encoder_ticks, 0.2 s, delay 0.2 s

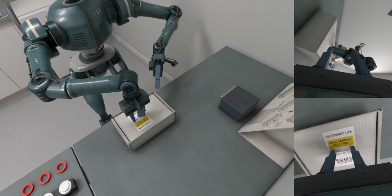R joints 85 13 -86 69 -95 91 56, 540 -46 96, 0 0 -100, -1 -100 0, 40. L joints 40 63 -66 126 -19 -19 -2, 476 114 145, 75 -65 -14, 18 -1 98, 55. Torso joints 329. Base. Camera 930 -199 701, -56 30 -77, 59 80 -11
3020,2201,1065,2836,968,3082,2689,40,2501,2769,1299,3487,1828,1834,2026,55,329,0,0,2048

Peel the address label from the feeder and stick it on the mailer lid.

3006,2201,1058,2834,961,3069,2688,40,2498,2772,1303,3486,1826,1837,2029,55,329,0,0,2048
